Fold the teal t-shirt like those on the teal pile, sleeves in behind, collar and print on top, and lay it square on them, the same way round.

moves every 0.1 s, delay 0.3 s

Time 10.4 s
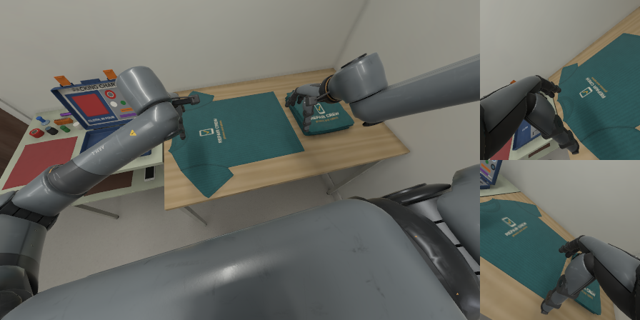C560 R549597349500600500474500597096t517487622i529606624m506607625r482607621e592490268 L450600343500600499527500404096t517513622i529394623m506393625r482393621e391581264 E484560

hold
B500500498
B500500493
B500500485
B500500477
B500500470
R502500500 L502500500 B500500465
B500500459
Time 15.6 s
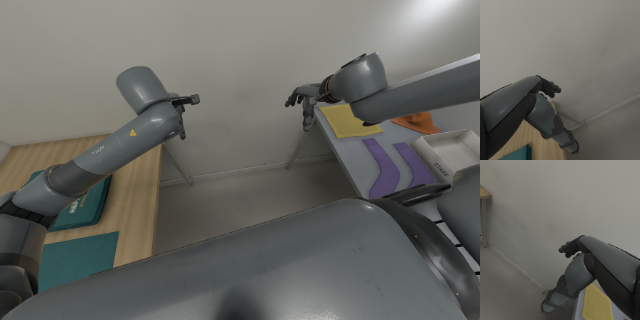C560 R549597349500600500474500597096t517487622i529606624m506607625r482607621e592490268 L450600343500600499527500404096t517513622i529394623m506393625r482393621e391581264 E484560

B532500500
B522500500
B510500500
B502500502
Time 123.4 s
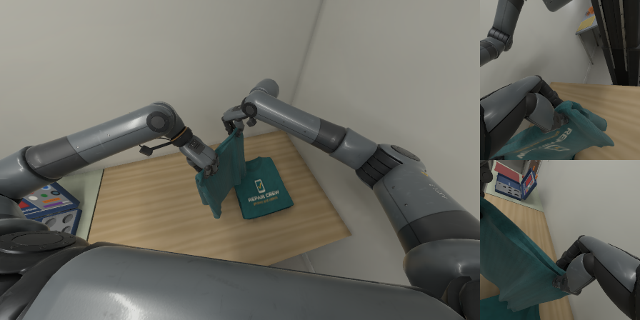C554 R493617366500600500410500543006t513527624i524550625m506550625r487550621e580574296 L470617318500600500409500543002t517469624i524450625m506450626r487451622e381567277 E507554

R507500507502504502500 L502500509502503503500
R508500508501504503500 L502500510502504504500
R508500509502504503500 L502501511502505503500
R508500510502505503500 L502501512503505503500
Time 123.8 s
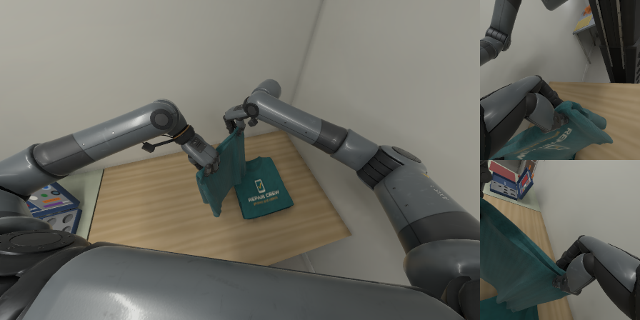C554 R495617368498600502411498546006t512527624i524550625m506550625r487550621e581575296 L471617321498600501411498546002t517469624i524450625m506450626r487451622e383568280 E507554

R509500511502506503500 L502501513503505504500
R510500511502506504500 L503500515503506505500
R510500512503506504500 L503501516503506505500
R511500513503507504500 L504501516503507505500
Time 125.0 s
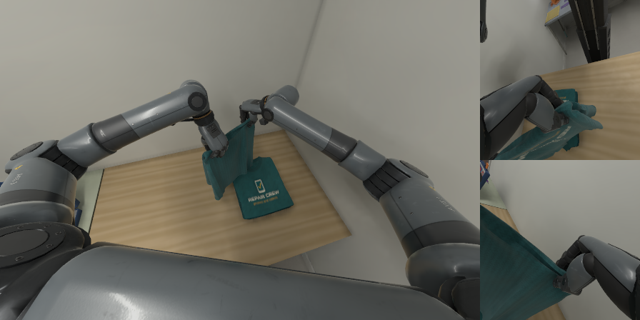C554 R507618384483597515428478565006t512528623i524550625m506550625r487550621e586581290 L474619342481597517429475565003t517469624i524450625m506450625r487451622e399571298 E507554

R512501514505506505500 L504501522506506505500
R512501515505506505500 L504502522506505505500
R512500515505506504500 L504502522506506505500
R512501514505507504500 L504501522506506504500
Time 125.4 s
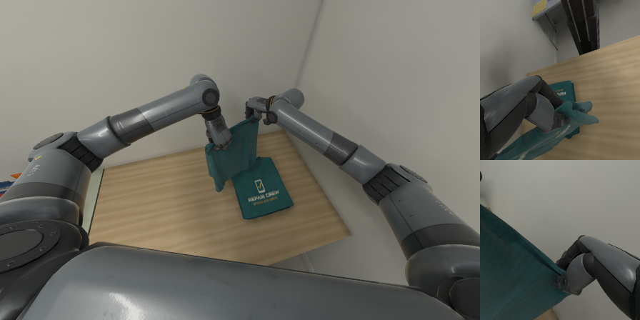C554 R512618391480595523435469570006t511528623i524550625m506550625r487550621e587583288 L475620352476594526437465569003t517469624i524450625m506450625r487451622e406571304 E507554

R512501514505507504500 L504501522506506504500
R512500514505506503500 L505501522506506504500
R512501513505506503500 L504502522507506504500
R511501513506506504500 L504502522507506504500
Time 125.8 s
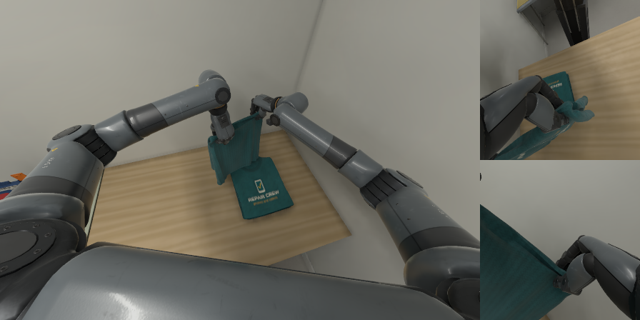C554 R517619397476592532444460573006t511528623i524550625m506550626r487550621e586586287 L477621362472589536446455571002t517469624i524450625m506450625r487451621e413570309 E507554

R511501513506506504500 L505501522506506504500
R510501513505506503500 L504501521506505504500
R510500513505506503500 L504501521506505503500
R509500512505506503500 L504502520506506503500
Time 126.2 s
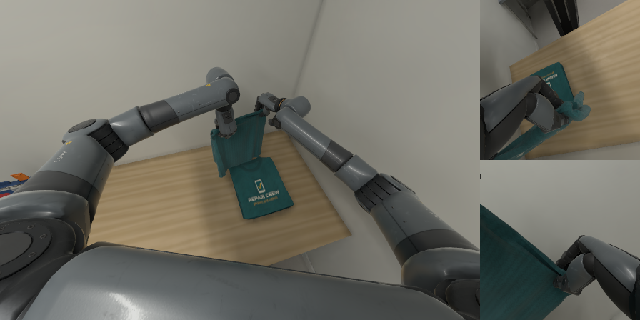C554 R522619404475588541453452574006t511528623i524550625m506550626r487550621e584589286 L479621373471584546456445571002t517469624i524450625m506450625r487451621e419569312 E507554

R510501512505506502500 L504501520507506503500
R509501511505506502500 L504502519506505502500
R508500511506505502500 L504501519506505502500
R508500511506505502500 L504501518506505502500
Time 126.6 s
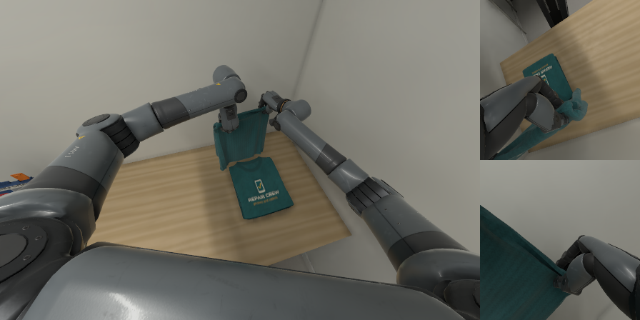C554 R527619410475583549462444574006t511528623i524549625m506550626r487550621e579593285 L481622383471578556465437569002t517469624i524450625m506450625r487451621e426567315 E507554

R508500510505505502500 L503501517505504502500
R508501509504505502500 L503501516505504502500
R507501508504504502500 L503501516505504502500
R506500508504504501500 L503501514505504502500
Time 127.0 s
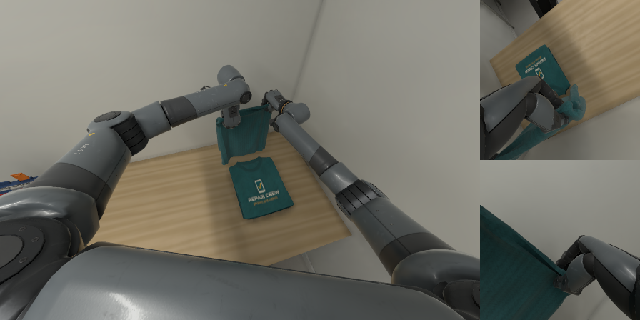C554 R530620415476578558469438572006t511528623i524549625m506550626r487550621e573596285 L483623391473572564472430566002t517469624i524450625m506450625r487451621e431567316 E507554

R506500507504504501500 L503501513504504501500
R505500506503503501500 L503501512504503501500
R504500506503503501500 L503500510504503501500
R504500505503503501500 L502500509503502501500
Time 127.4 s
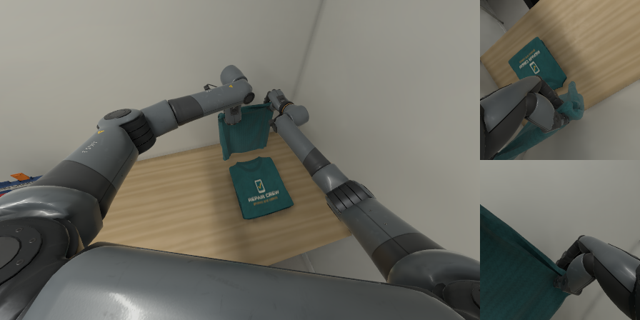C554 R534620419478574563475433570006t511528623i524549625m506550626r487550621e568597286 L484623399475566571478425563003t518469624i524450625m506450625r487451621e435566317 E507554

R503500503502502501500 L501500507502502501500
R502499502 L501500504
hold
L500499499501500500500
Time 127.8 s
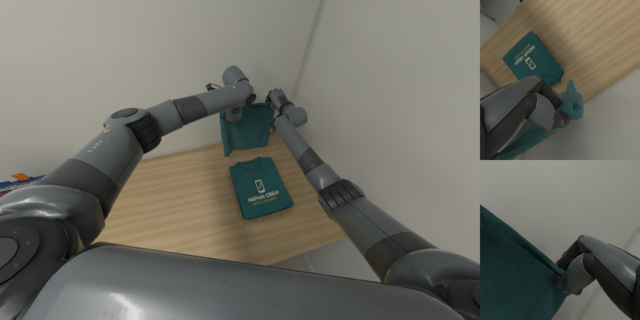C554 R536621422480571567479430568006t511528623i524549625m506550626r487550621e563597286 L485623404477563575482422560003t518469624i524450625m506450625r487452621e439566318 E507554

hold
hold
hold
hold
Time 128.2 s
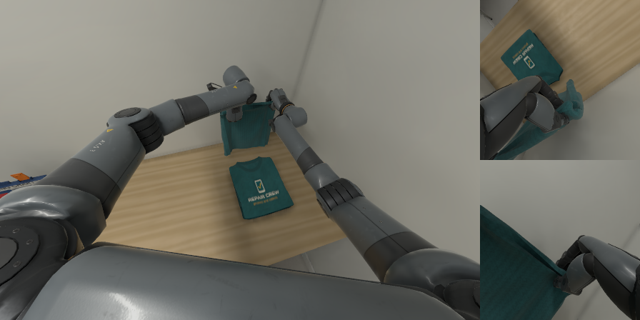C554 R536621423481571568480429568006t511528623i524549625m506550626r487550621e562597287 L486623405478562576483421559002t518469624i524451625m506450625r487452621e440566318 E507554

hold
hold
hold
hold
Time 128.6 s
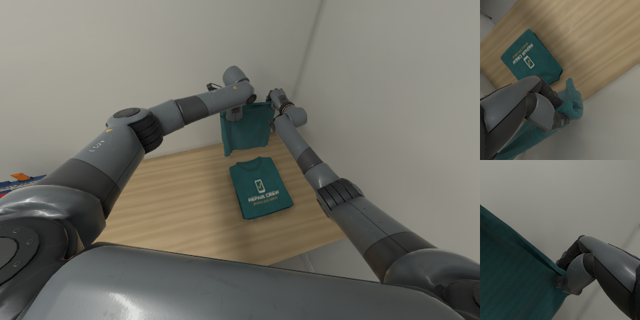C554 R536620423481571568480429568006t511528623i524549625m506550626r487550621e562597287 L486623405478562576483421559002t518469624i524451625m506450625r487452621e440566318 E507554

hold
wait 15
R500503499 L500503500
R500507499 L500507499
R500509499 L500510499
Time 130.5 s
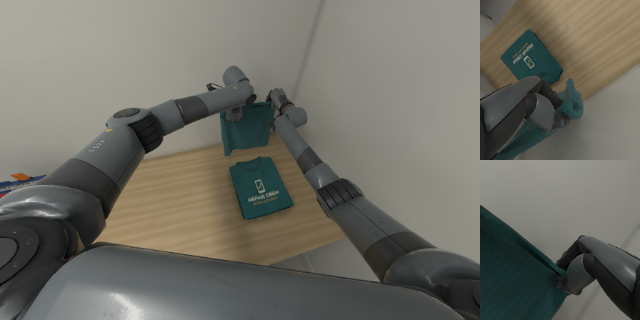C554 R536620423481571568480429568006t511528623i524549625m506550626r487550621e562597287 L486623405478562576483421559002t518469624i524451625m506450625r487452621e440566318 E507554

R500510499 L500511499
R501511498499500501500 L500512498
R501512497 L500512497499500500500
R501512497 L501512496
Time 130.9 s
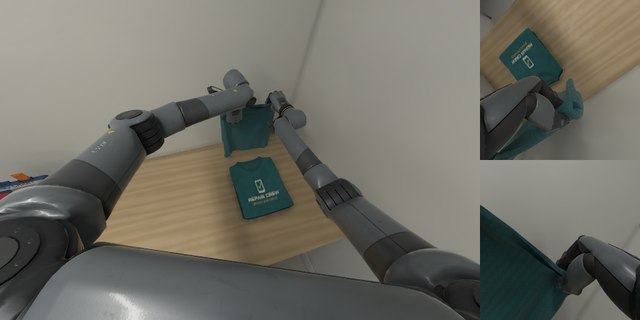C554 R536624423481571568480429568006t511528623i524549625m506550626r487550621e562597287 L486627405478562576483421559002t518469624i524451625m506450625r487452621e440567318 E507554

R501512496 L501511495
R501511495m500487493 L501510495
R501509494499500500500 L501510494
R502507493 L502508493499500500500
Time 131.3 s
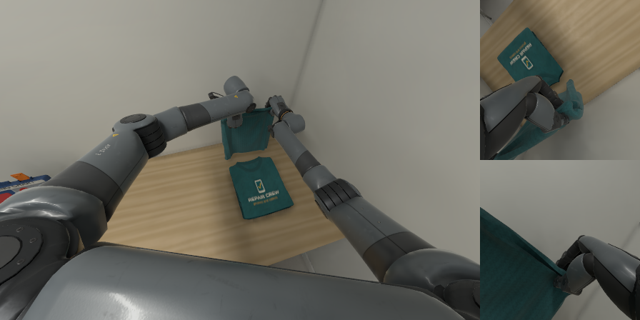C554 R536629422480571567480430569006t511528623i524549625m506550626r487550621e561597287 L486632404478562575483422560002t518469624i524450625m506450625r487452621e441569317 E507554

R503506491499500499500t510538485 L502505491
R504504487499500499500 L503503487499500499500e491501499
R505503484498500500500 L504503484498500499500e491500499
R506502481498500500500 L505502481498500499500
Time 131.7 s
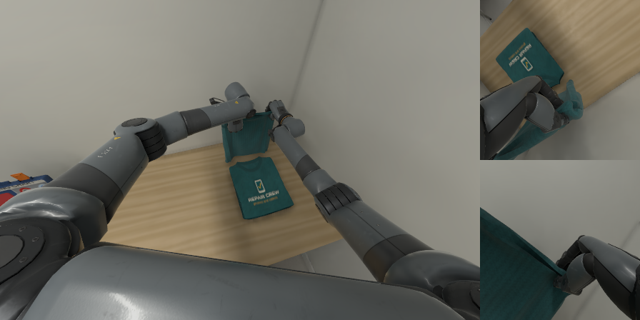C554 R537633419480572566480431569006t511528623i524549625m506550626r487550621e562599285 L487636401478563574483422561002t518469624i524450625m506450625r487452621e441572316 E507554

R506502480498500500500 L506502480498500500500
R506503480 L506502480498500500500
R506503480498500499500 L506503479498500499500
R507503479 L505503479498500499500
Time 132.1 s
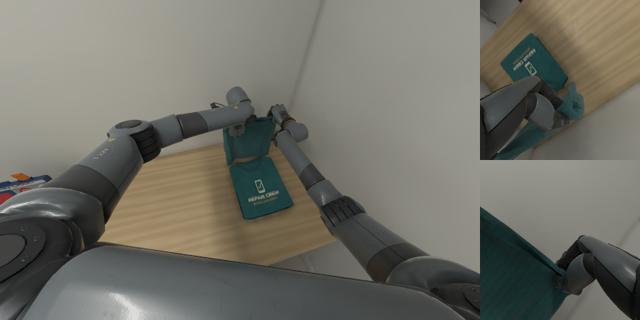C554 R539635412481574564479433571006t511528623i524549625m506550626r487550621e565604278 L488638394479565573482424563003t518469624i524450625m506450625r487452621e437572316 E507554

R506503479498500500500 L505502480498500500500
R505503479498500500500 L506503479498500500500
R506503480498500499500 L506503479498500500500
R506504480 L506503480498500499500
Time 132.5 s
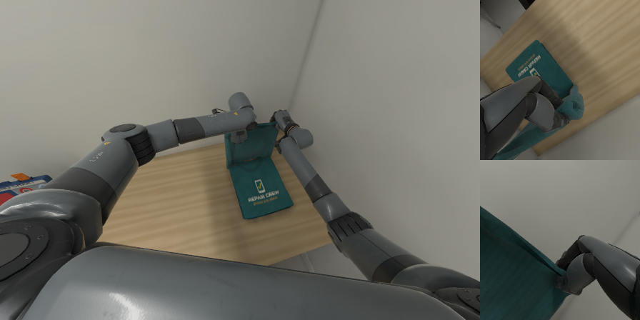C554 R542637402482576562479435573006t511528623i524549625m506550626r487550621e570610269 L491639385480568571481426565003t518469624i524450625m506450625r487452621e433574314 E507554

R506504481498500500500 L505504481498500499500
R505505483498500500500 L505505482498500500500
R505506484 L505505484
R505507485499500500500 L505507485499500500500
